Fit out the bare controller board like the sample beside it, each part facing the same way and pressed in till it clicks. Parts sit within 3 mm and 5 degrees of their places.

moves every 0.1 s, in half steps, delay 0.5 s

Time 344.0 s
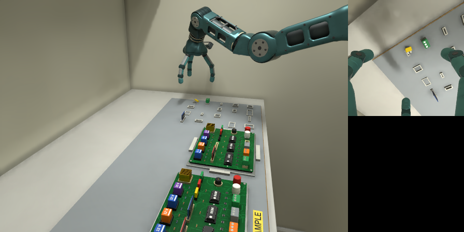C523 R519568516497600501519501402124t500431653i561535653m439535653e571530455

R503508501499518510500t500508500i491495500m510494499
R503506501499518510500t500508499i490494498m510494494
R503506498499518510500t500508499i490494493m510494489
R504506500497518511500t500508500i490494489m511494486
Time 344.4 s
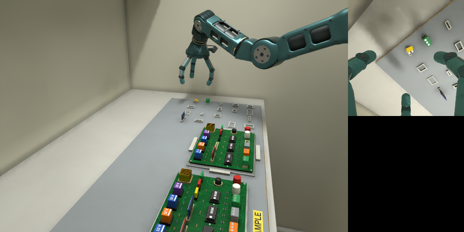C523 R520570516489599502506502400103t500437653i551529653m451528653e573534454

R503506501497518511500t500511496i489494486m510494489
R503506501497518511500t500512492i490494490m510494494
R504508500497518511500t500512488i490494494m509495498
R504508500497516511500t500512488i491495498m505497500
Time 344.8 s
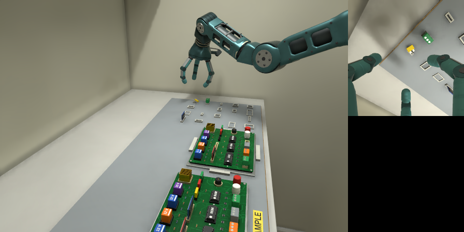C523 R520571516482598503494502400078t500447653i540523652m463521649e574537453

R503508501497516511500t500510492i495497499m505497500
R503508501497516511500t500508496i495497500m504498500
R503510501496518512500t500506499
R503510501496518512500t500505499
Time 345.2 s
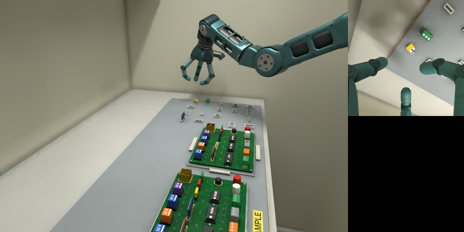C523 R521572516476597504482499402052t500458649i528516639m474515637e575539453

R503512498494516510500t500505500
R503514498494516510500t500502499i499499499m501499499
R503516501494516510500t500503499i496498498m504498498
R503522501494516510500t500502500i499500500m500500499
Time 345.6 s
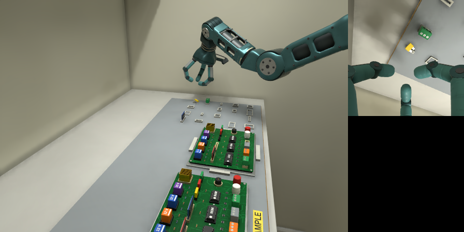C523 R521574517468594505470495405031t500472637i519511637m482511637e578543452

R503526501494512510500t500502499i498499499m502499499
R503528501497508507500t500502501i502501501m498501501
R502526499
R501522497
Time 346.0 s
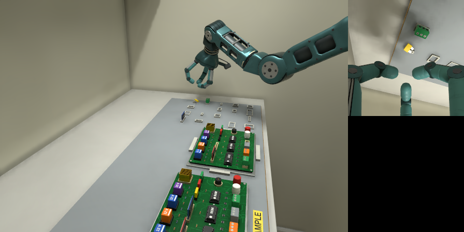C523 R522577516461592506459489410025t500477636i517510636m483510636e580545452

R499514498
hold
hold
hold
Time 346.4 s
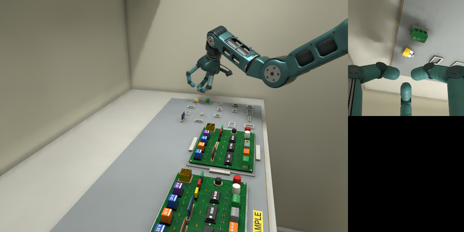C523 R522582517456590507453483413021t500480636i516509636m484509636e582548451

R501514502500498500500
R503530501500494500500
R503540501
R501536502
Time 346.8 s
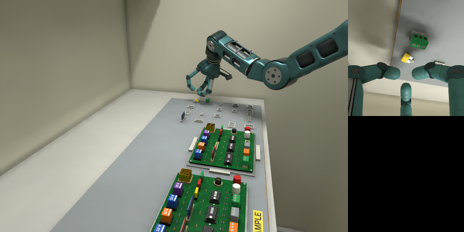C523 R522584516456590507453484413023t500481637i517510636m483510636e582548450

R500528500
R502518499
R500510500
R500504500
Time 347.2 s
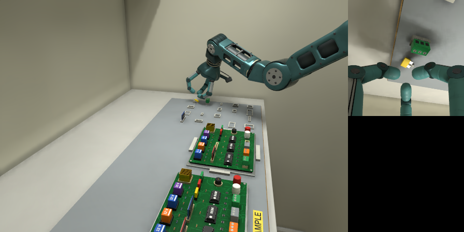C523 R522589517456590506455484412023t500481637i517510636m483510636e583550450

hold
hold
hold
hold
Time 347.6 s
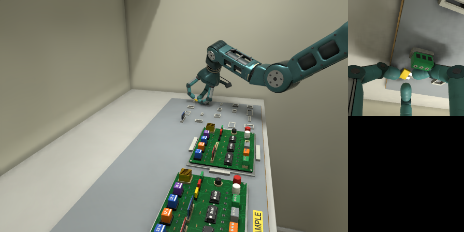C523 R522594516456590506455484412023t500481637i517510636m483510636e583551450

hold
Rt500504500i496498500m503498500
Rt500505500m504498500
Rt500505500i496497500m504498500
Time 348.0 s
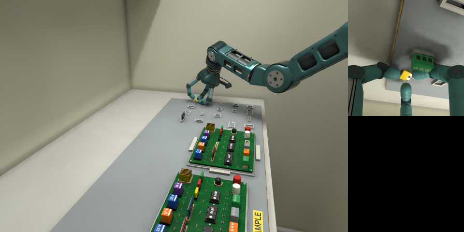C523 R522594517456590506455484412023t500481637i517510637m483510636e583551450

Rt500505500i495497500m504498500
Rt500504500m504498500
Rt500500499i499499499m501499499
Rt500501497i496498496m504498496
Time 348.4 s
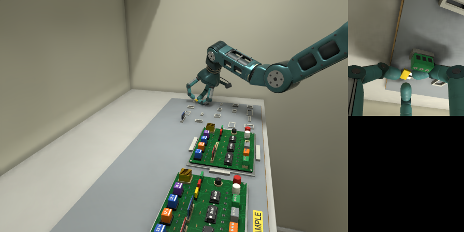C523 R522594517456590506455484412020t500482637i516509637m484509636e583551450

Rt500502497i495497495m506497495
Rm505497496
hold
hold
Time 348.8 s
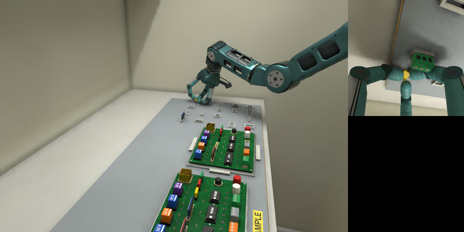C523 R522593517456590506455484412013t500487638i513508638m486508638e583551450

R500496500
R500490500
R500484500
R500482500
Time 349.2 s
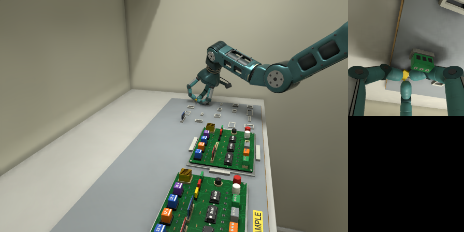C523 R522594516456590506455484412013t500485636i513508637m487508637e583551450

R500476500
R500472500
R500480500
hold
hold
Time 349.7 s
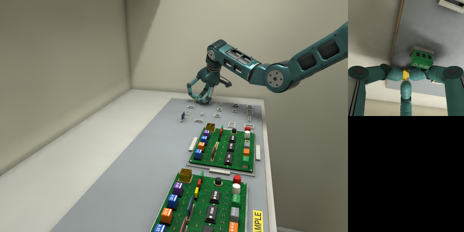C523 R522592516456590506455484412013t500485636i513508637m487508637e583550450

hold
R500498500
R500490500e498486501
R500480500e498474501
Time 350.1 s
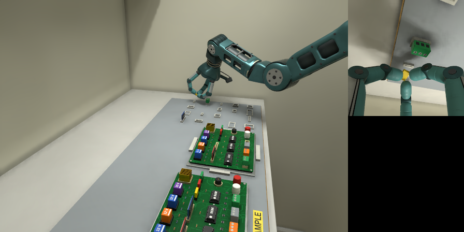C523 R522587517456590506455484412013t500485636i513508637m487508637e583549450

R500468500e498464501
R500460500e500460500
R500450500e498454501
R500442500e497450502
R500444500e497450502
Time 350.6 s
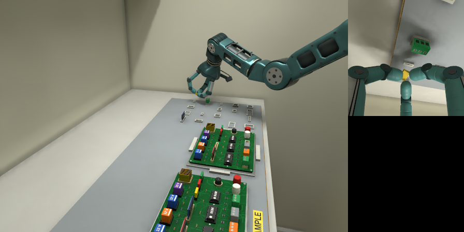C523 R522585517456590506455484412013t500485636i513508637m487508637e583547450

R500450500e498452501
R500456500e500454500
R500456500e500454500
R500454500e500454500
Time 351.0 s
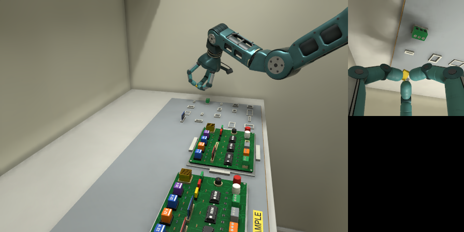C523 R522577517456590506455484412013t500485636i513508637m487508637e583540450

R500454500e498454501
R500456500e500456500
R502456499e500456500
R502456499e500454500
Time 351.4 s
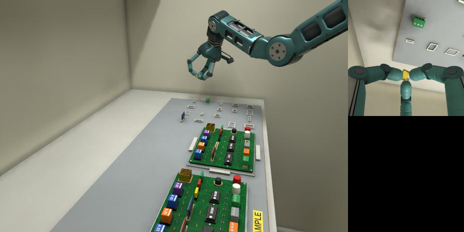C523 R522565517456590506455484412013t500485636i513508637m487508637e582528451

R500452500e498452501
R500454500e498452501
R499452498e498452501
R499454498e500452500
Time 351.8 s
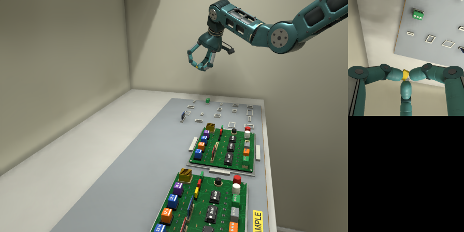C523 R522556517456590506455484412013t500485636i513508637m487508637e582519451

R500454500e498452501
R500454500e498452501
R500456500e500454500
R500460500e500454500
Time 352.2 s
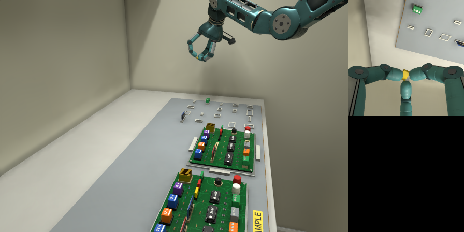C523 R522546517456590506455484412013t500485636i513508637m487508637e582509451

R500470500t500503499m504496497e502462499
R500482500m504496497e500476500
Ri496497496m504496496
R500498500i496497496m504496496
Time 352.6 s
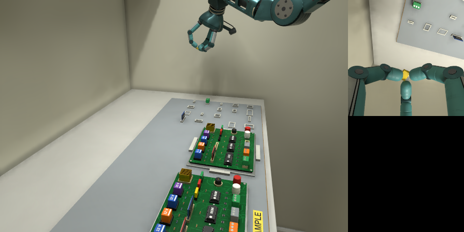C523 R522537517456590506455484412013t500485636i513508637m487508637e582499451

Ri496497497m504496496
Rt500503498i496497497m504496497
Ri496497498m504496497
R502502499i496497498m504496497
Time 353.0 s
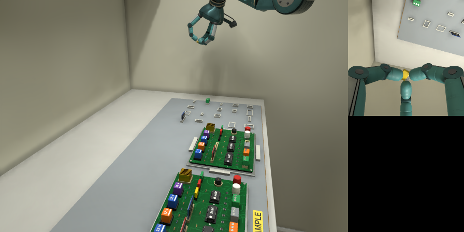C523 R522533517456590506455484412013t500485637i513507637m487508637e583494450

R501520497i496497498m504496497
R499544491499500498500i496497497m504496497
R498566473500498496500i496497497m504496497
R498576454500498493500i496497497m504496497
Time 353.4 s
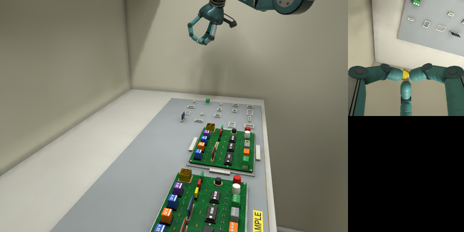C523 R522533517456590506455484412014t500485637i513508636m487508636e583494450

R499576436499498491500i496497497m504496497
R500566421499498491500i496497497m504496497
R500556409500498488500i496497497m504496497
R498550403499498487500t500503497i496497497m504496497
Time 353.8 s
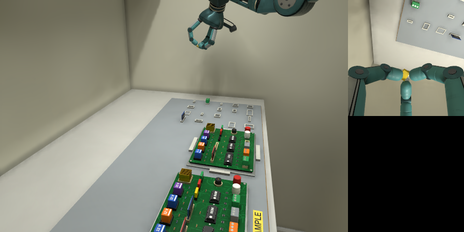C523 R522539515457590505455484412013t500485637i513508637m487508636e583495449

R496542400499498487500i496497497m504496497
R498536399499496487500i496497497m504496497
R499532396499496487500i496497497m504496497
R498528394499496487500i496497497m504496497
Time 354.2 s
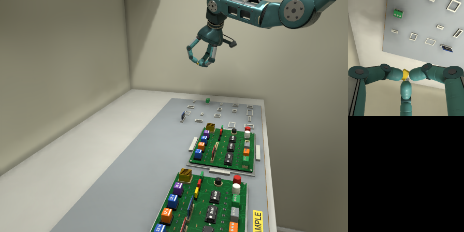C523 R522555499463593504456487411013t500485637i513508637m487508636e585505438

R498524394499498487500i496497497m504496497
R498520394498496485500i496497497m504496497
R498518394498496485500i496497497m504496497
R498518394498496485500i497497497m504496497
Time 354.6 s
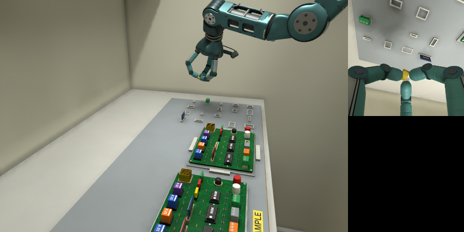C523 R522563478472596504456491410014t500485637i513508637m487508636e586511426

R498518392496498486500i497497497m504496497
R499516393496496486500i497497497m504496497
R499514393499496487500t500504498i497497497m504496497
R498514394499496487500i497497497m504496497
